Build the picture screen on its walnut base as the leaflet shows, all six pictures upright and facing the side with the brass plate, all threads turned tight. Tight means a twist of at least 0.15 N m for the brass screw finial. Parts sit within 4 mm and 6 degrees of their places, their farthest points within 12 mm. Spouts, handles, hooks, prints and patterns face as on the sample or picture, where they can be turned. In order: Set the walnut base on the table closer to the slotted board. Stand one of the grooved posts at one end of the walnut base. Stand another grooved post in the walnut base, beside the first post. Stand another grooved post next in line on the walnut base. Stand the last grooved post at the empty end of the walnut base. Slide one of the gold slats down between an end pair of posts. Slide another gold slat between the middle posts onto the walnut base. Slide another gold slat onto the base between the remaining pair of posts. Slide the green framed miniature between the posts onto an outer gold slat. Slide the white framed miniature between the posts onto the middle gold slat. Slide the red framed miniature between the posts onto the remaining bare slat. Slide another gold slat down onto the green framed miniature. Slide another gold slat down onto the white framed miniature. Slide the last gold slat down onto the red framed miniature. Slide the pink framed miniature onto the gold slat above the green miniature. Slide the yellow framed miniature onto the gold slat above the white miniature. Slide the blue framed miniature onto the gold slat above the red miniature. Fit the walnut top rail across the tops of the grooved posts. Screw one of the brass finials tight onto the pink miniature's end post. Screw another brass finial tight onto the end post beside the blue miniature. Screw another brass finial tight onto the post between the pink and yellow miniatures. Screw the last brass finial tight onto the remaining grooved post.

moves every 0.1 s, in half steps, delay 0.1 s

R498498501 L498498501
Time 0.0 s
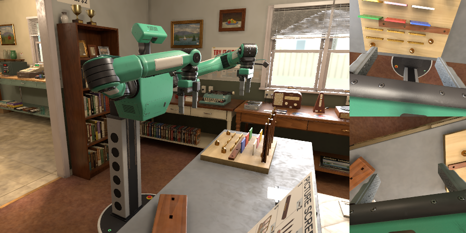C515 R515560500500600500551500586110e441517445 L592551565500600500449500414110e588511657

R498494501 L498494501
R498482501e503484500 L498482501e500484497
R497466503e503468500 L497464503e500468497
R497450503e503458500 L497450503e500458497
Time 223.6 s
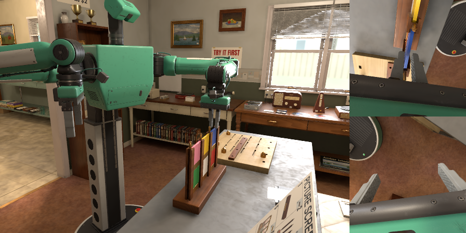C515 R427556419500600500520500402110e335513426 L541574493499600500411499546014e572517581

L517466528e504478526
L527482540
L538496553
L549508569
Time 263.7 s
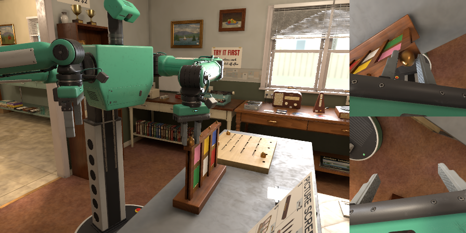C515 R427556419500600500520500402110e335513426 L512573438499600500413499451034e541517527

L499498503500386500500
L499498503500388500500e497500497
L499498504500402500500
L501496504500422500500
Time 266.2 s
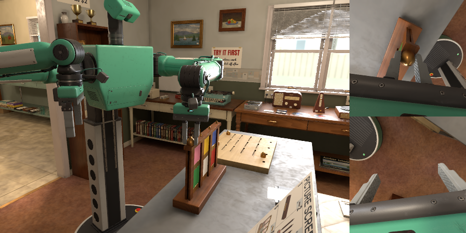C515 R427556419500600500520500402110e335513426 L512573438500600500405500531025e541517527

L499498504500610500500
L499498503500608500500
L499498503500608500500e494502495
L501498504500610500500
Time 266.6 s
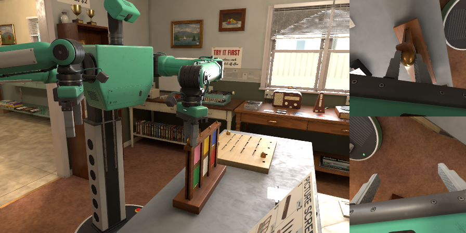C515 R427556419500600500520500402110e335513426 L512573438500600500465500594025e541517527

L501498504500606500500
L499498504500592500500
L499498504500576500500e496496495
L499498504500558500500
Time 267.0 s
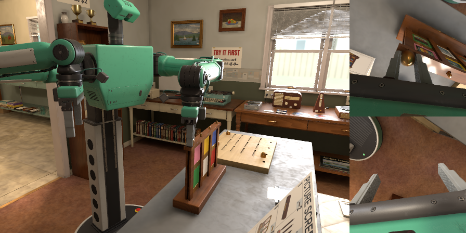C515 R427556419500600500520500402110e335513426 L512573438500600500529500596025e541518527

L501498504500542500500
L501498504500532500500
L501498504500526500500
L499498504500524500500
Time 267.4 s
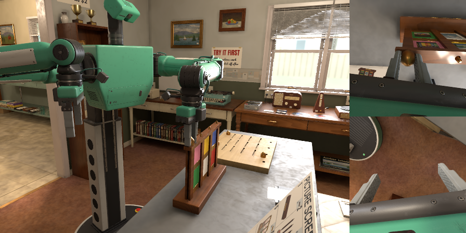C515 R427556419500600500520500402110e335513426 L512573438500600500559500580025e541517527

L499498504500524500500
L499498504500522500500
L499498504500522500500
L501498504500524500500
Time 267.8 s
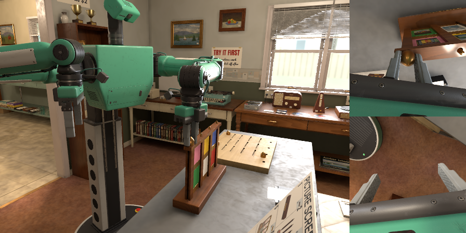C515 R427556419500600500520500402110e335513426 L512573438500600500572500569025e541518527

L501498504500524500500
L501498504500524500500
L501498504500522500500
L499498504500518500500
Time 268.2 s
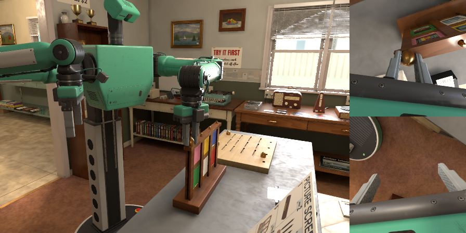C515 R427556419500600500520500402110e335513426 L512573438500600500583500556025e541518527

L499498504500512500500
L501498504500510500500
L501498504500508500500
L501498504500508500500
